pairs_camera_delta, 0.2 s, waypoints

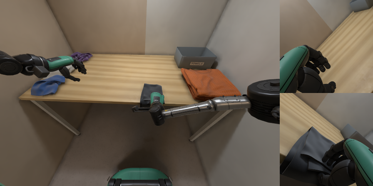R 86 54 610, 7 30 95, 14 -95 29, 25, tips 15 27 125, 21 68 126, 4 67 126, -12 67 122, -28 67 109. L -294 -87 461, 14 42 90, -40 85 -33, 31, tips 15 -24 124, 21 -69 125, 4 -69 125, -13 -70 122, -28 -72 109. Base. Head 0 39. Camera 497, 0 -69 -72

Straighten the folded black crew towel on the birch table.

R: position x=-1 y=+5 z=-3 rotation rx=+6.7 ry=+0.8 rz=-0.7 grip=-10 thumb thumb_x=+0 thumb_y=+6 thumb_z=+0 index index_x=+0 index_y=-5 index_z=+0 middle middle_x=+0 middle_y=-7 middle_z=-1 ring ring_x=+0 ring_y=-5 ring_z=+0 little little_x=+1 little_y=-5 little_z=+0 | L: position x=+0 y=+0 z=+0 grip=+1 thumb thumb_x=+0 thumb_y=+0 thumb_z=+0 index index_x=+0 index_y=+0 index_z=+0 middle middle_x=+0 middle_y=+0 middle_z=+0 ring ring_x=+0 ring_y=+0 ring_z=+0 | base forward=+0 left=+0 turn_left=+0.0
